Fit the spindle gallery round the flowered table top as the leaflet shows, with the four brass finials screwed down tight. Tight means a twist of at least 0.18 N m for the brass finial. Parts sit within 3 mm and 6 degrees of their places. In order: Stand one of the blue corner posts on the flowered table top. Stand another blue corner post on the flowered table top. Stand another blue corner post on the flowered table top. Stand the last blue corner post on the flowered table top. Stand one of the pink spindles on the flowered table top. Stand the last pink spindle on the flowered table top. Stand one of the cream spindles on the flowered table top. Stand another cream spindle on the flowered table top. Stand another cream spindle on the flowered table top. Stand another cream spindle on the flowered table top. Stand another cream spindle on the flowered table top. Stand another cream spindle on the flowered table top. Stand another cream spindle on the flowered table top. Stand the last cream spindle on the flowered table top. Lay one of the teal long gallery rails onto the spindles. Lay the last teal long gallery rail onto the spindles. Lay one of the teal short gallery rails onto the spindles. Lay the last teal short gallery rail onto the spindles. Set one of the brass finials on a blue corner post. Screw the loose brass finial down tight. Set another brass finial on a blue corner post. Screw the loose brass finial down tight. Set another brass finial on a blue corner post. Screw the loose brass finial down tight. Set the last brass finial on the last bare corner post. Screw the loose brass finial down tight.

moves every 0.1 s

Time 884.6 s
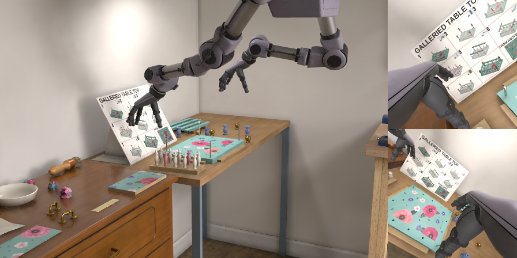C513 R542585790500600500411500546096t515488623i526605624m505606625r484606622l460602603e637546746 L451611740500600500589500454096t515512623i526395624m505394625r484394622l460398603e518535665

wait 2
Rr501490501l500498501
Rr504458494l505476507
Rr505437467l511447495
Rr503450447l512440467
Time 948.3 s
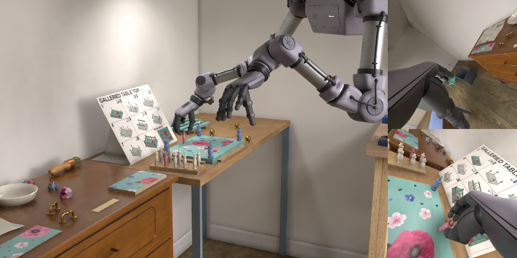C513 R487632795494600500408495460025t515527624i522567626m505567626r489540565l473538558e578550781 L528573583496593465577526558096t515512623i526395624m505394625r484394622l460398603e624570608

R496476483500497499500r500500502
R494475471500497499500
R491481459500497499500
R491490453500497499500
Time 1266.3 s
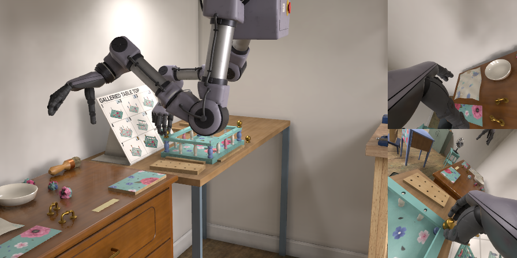C513 R469624762500600500460500408029t515525624i522569626m505569625r489540566l473538559e536555738 L413573599479593471596526513096t515512623i526395624m505394625r484394622l460398603e509570574

R500500500
hold
Rt500502500i500497500m500498500
Rt500505500i499494500m500495500
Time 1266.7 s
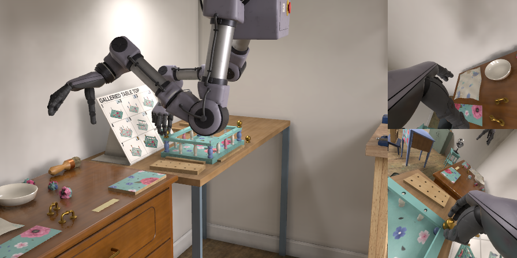C513 R469625762500600500461500408028t515525624i522568626m505568625r489540566l473538559e536555738 L413573599479593471596526513096t515512623i526395624m505394625r484394622l460398603e509570574

R500500500500501500500t500505500m500495500
Rt500500499i499494500m500495500
R500501500500501500500t500499500i500499500m500495500
R500501500500501500500m500495500
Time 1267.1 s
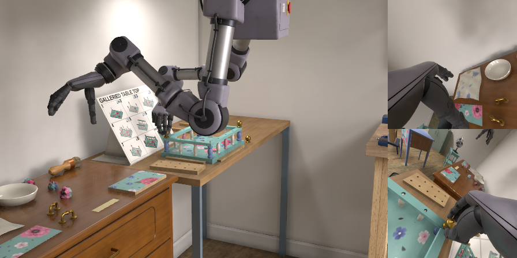C513 R469625762500600500459500409022t515526624i522563626m505562626r489540566l473538559e536555738 L413573599479593471596526513096t515512623i526395624m505394625r484394622l460398603e509570574

Rt500501500i500497499m500499500
R501500501500501500500t501508498i499494498m500498498r500500499
R500500501500502500500t501512497i499492498m500496498r500500497l500500497
R500500500500507500500m500496498
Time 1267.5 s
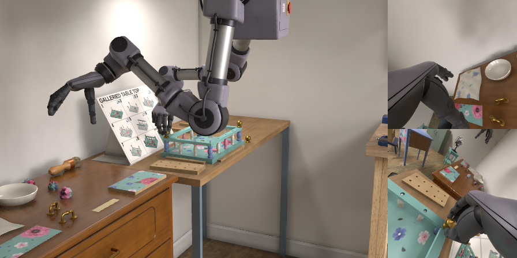C513 R469625762500600500458500409020t515528624i522562626m505562625r489540565l473538558e536555738 L413573599479593471596526513096t515512623i526395624m505394625r484394622l460398603e509570574

R500500500500515500500m500495498r500500497
R500500500500531500500r500500497l500500498
R500500500500546500500l500500498
R500500500500554500500t501511497i499492498r500500497l500500498
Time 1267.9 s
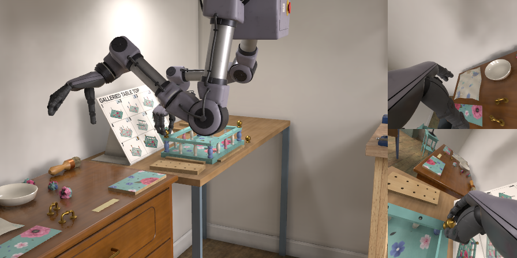C513 R469625762501600500426501433019t514528624i522562626m505561625r489540561l473538555e549557737 L413573599479593472596526513096t515512623i526395624m505394625r484394622l460398603e509570574

R500500500500556500500t502513497m500494498l500501498
R500500500501556501500t502514496i499491497r500501497l500501498
R500500500501556501500l500501498
R500500500501556501500r500501498l500501498
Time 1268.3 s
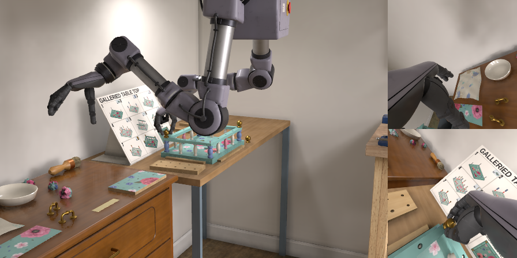C513 R469625762501600499400501505019t514528624i522562626m505562625r488541557l473539552e563562726 L413573599479593471596526513096t515512623i526395624m505394625r484394622l460398603e509570574

R500500500501556500500m500493497r500501499
R500500499501556500500
R499500499501556500500
R499500499501556499500
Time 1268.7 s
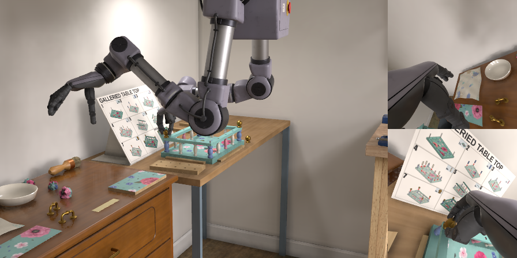C513 R469625762499600499426501567019t514529624i522562626m505562625r488542556l472539551e558569708 L413573599479593471596526513096t515512623i526395624m505394625r484394622l460398603e509570574

R499500500501556499500
R499500500501556499500
R499500499501556499500t504513496r500501499l500501500
R499500499500557499500
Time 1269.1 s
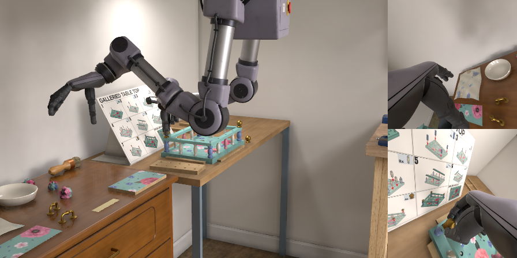C513 R469625762499600500506501600019t514528624i522562626m505561625r488542556l472540551e541570700 L413573599479593471596526513096t515512623i526395624m505394625r484394622l460398603e509570574

R499500499500556499500
R499500499500556499500
R498500499499557498500
R499499500499556499500
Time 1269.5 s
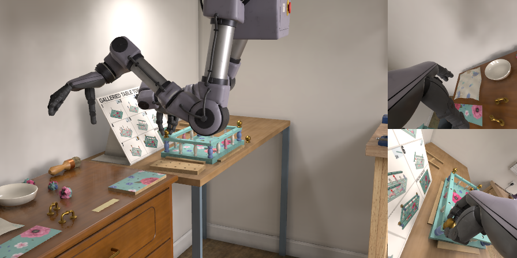C513 R469625762498600501568501573018t515528624i522562626m505561625r488543555l472540551e520564705 L413573599479593471596526513096t515512623i526395624m505394625r484394622l460398603e509570574

R499499500499553499500
R499499499499543499500
R498499500499529499500
R498499500499514499500
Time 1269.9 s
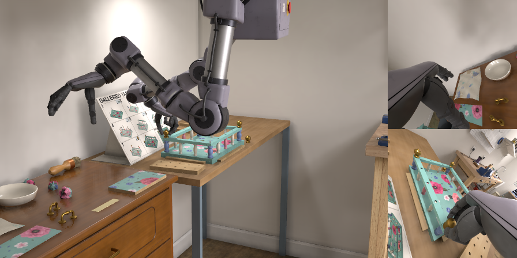C513 R469625762500600501599500513019t515528624i522562626m505561625r488543555l472540551e507555713 L413573599479593471596526513096t515512623i526395624m505394625r484394622l460398603e509570574

R498499500499505500500
hold
hold
Rt502510498i499493498m500495498
R498499500500499500500t500503499i500498499m500498499
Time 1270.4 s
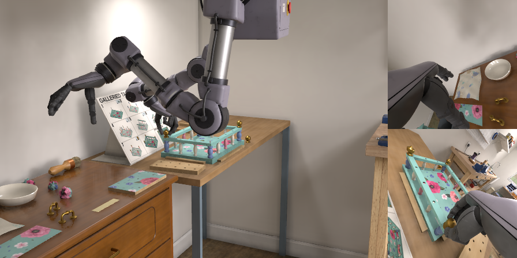C513 R469625762500600500600500508019t515528624i522562626m505561625r488543555l472540551e506554714 L413573599479593471596526513096t515512623i526395624m505394625r484394622l460398603e509570574

Rt500499500i500501500m500501500
R498499500500498500500
R499499500499497500500t500499500m500501500
R499500500499494500500t500499500i500501500
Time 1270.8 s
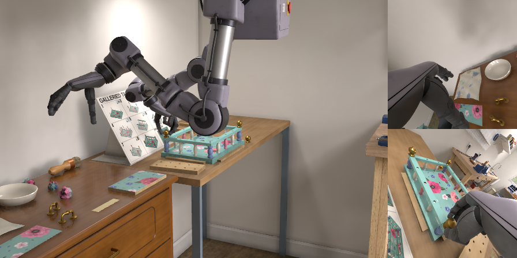C513 R469625762500600500599500510022t515527624i522564626m505563625r488543555l472540551e506554714 L413573599479593471596526513096t515512623i526395624m505394625r484394622l460398603e509570574

R499500500500485500500t500497500i500502500m500502500
R499500500500474500500m500502499
R500500499500462500500t500499500i500502499m500502499
R500501500500453500500t500501500i500500499
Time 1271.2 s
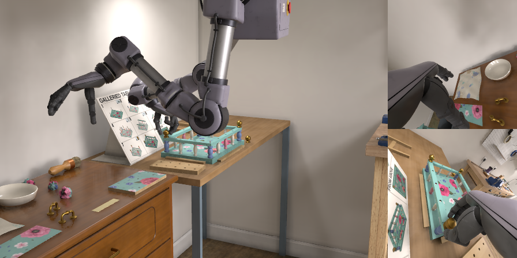C513 R468625763500600500590500543027t515525624i522566626m505566625r488543555l472540551e513559709 L413573599479593471596526513096t515512623i526395624m505394625r484394622l460398603e509570574

R500501499500447500500t500502500
R500501499501447500500r500500501
R500500499501447501500t500500501i500503500m500501500r500498505l500498504
R501501499500446501500r500499505l501497505
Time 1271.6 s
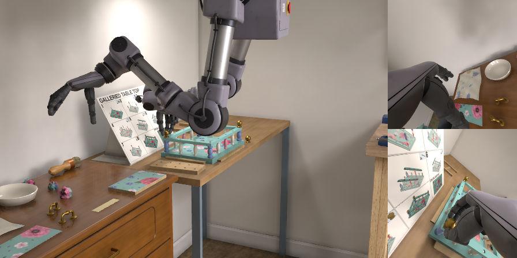C513 R468625762500600499537500593026t515526624i522567625m505567625r488542557l472540552e531568701 L413573599479593471596526513096t515512623i526395624m505394625r484394622l460398603e509570574

R501500500500446501500i500502500r500499505l501498505
R500500500500447501500m500501501r500499505l500499504
R500500499500447501500r500499504l500500503
R501500499500447501500r500499503
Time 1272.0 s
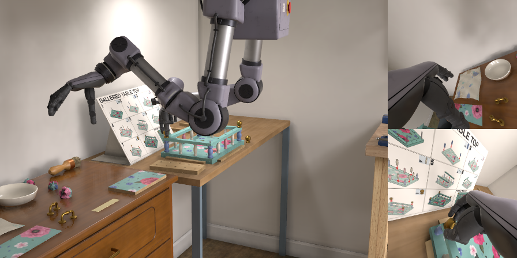C513 R468625762501600500463501593028t515525625i522569625m505568625r489541564l473537558e550570702 L413573599479593472596526513096t515512623i526395624m505394625r484394622l460398603e508570574

R501500500500447501500r500499502l500500501
R501500500499446501500l500500501
R500500500499446501500r500500501
R500499500499445501500
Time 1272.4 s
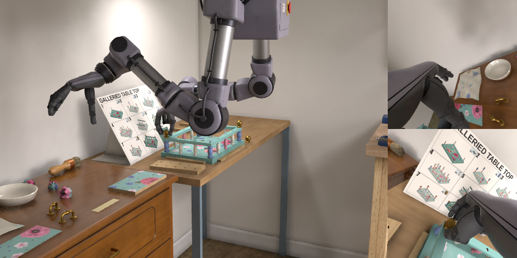C513 R469625762501600501410501543029t515525625i522569625m505568626r489540566l473537559e562567715 L413573599479593472596526513096t515512623i526395624m505394625r484394622l460398603e509570574

R501500501499446500500
R501499501498447500500
R500499500498447500500
R500499501498447500500
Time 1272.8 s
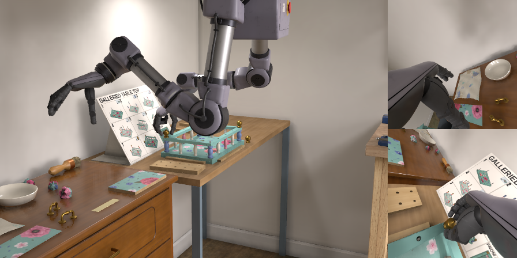C513 R469625762501600502405501469029t515525625i522569625m505568626r489540566l473538560e560560732 L413573599479593471596526513096t515512623i526395624m505394625r484394622l460398603e509570574

R500499501498445500500
R499498500498447500500
R499498499498457500500
R500499499498469499500
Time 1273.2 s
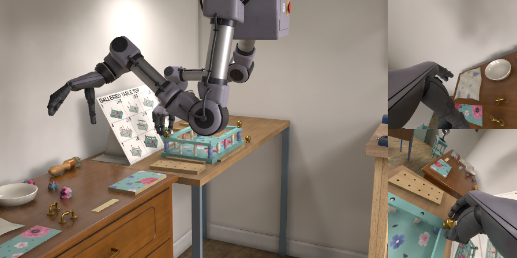C513 R469625762499600502442501418029t515525625i522569625m505568626r489540566l473538560e541556738 L413573599479593471596526513096t515512623i526395624m505394625r484394622l460398603e509570574

R501500500499483499500
R500499500499494499500
hold
hold
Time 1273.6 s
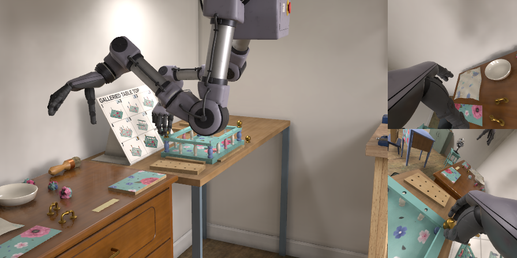C513 R469625762500600500461500408028t515525625i522569625m505568626r489540566l473538560e536555738 L413573599479593471596526513096t515512623i526395624m505394625r484394622l460398603e509570574

Rt500503500m500497500
R500500500500501500500t500506500i500496501m500494500
hold
R500500500500501500500t500501500i500495500m500494500
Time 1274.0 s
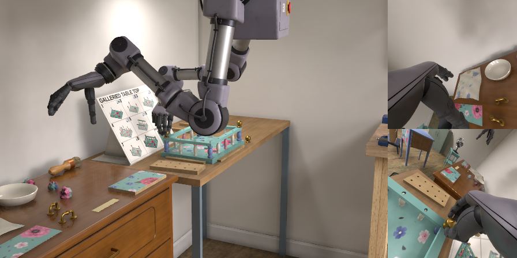C513 R469625762500600500460500408022t515528625i522566626m505564626r489540566l473538560e536555738 L413573599479593471596526513096t515512623i526395624m505394625r484394622l460398603e509570574

R500500499500501500500i499494499m500499499
R500500499500501500500i499493499
R500500500500501500500t501510497i500496499m500495498
R500500500500502500500t503526491i499490496m500487495r500500497l500500498
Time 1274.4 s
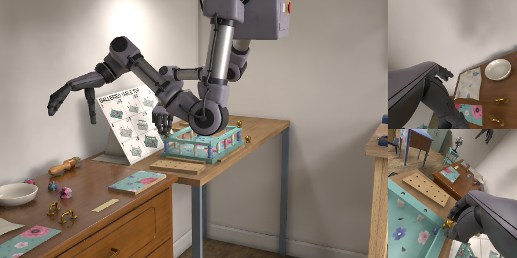C513 R469625762500600500459500409020t515527625i522562626m505562625r489540566l473538560e536555738 L413573599479593471596526513096t515512623i526395624m505394625r484394622l460398603e509570574

R500500500500507500500t504534486i499486494m500484493
R500500500500515500500r500500497l500500497
R500500500500531500500t504532487i499486495r500500497
R500500500500546500500r500500497l500500498
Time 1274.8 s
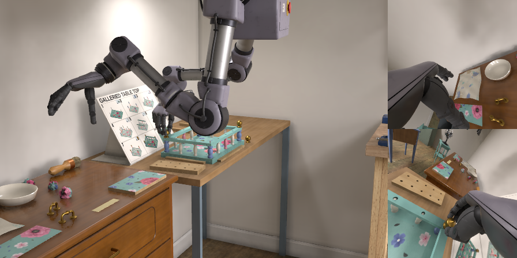C513 R469625762501600500440501420017t514530624i522562625m505561625r489540562l473538557e544556738 L413573599479593472596526513096t515512623i526395624m505394625r484394622l460398603e509570574

R500500499500554500500t504533486i499484494m500484492r500500497l500500498
R499501499500555500500t505537483i499482493m500482491r500501497l500500498
R499501499500556501500t506540480i498480492m500480490l500500498
R499500499501556501500t507542479m500479490r500501497l500501498
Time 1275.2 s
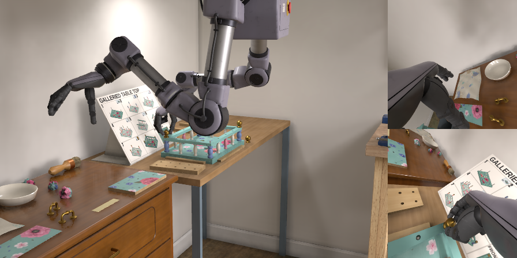C513 R469625762501600499403501475017t514530624i522562625m505561625r488541559l473538554e561560730 L413573599479594472596526513096t515512623i526395624m505394625r484394622l460398603e508570574

R499500499501556501500r500501498l500501498
R499501500501556500500m500479489r500501498l500501498
R499501500501556500500
R499501500501555500500
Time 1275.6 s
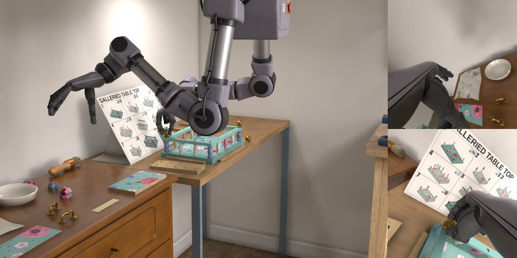C513 R469625762500600499419501558017t514530624i522562625m505561625r488542556l473539552e561568712 L413573599479593471596526513096t515512623i526395624m505394625r484394622l460398603e509570574

R499501500501556499500r500501500l500501499
R499500500501556499500
R499500500501556499500
R499501500500556499500
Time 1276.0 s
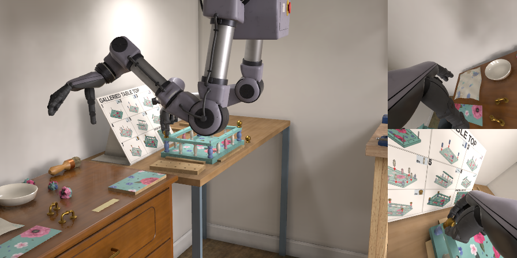C513 R469625762499600499483501599017t514530624i522562625m505561625r488543556l472540551e546570701 L413573599479593471596526513096t515512623i526395624m505394625r484394622l460398603e509570574

R499500500500556499500
R499500500500555499500
R499500500500546498500
R499500500500535498500
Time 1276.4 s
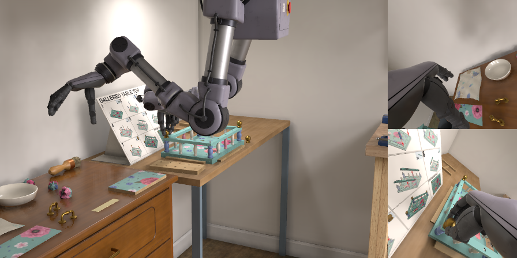C513 R469625762498600500548501588017t514530624i522562625m505561625r488543556l472540551e527567702 L413573599479593471596526513096t515512623i526395624m505394625r484394622l460398603e509570574

R499500500500525499500
R499500500500519499500
R500500500499516499500
R500500500499515500500
